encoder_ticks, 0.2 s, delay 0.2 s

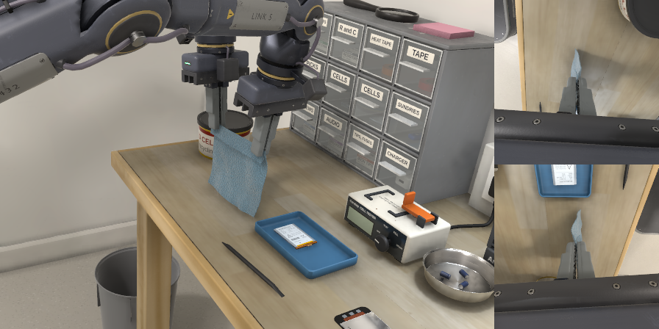R joints -4 65 20 41 -29 82 -78, 652 -90 887, -3 15 -99, -99 -13 1, 2. L joints -9 63 17 48 -28 75 -56, 635 32 887, 1 -15 -99, 99 14 -1, 2. Torso joints 452. Camera 199 -772 1234, 48 77 -42, 86 -50 9
2003,2784,2273,2509,1720,2979,1155,2,1941,2763,2245,2591,1735,2903,1409,2,452

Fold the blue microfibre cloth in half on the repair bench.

1988,2901,2262,2342,1711,2998,1106,4,1947,2852,2234,2480,1723,2896,1367,0,452
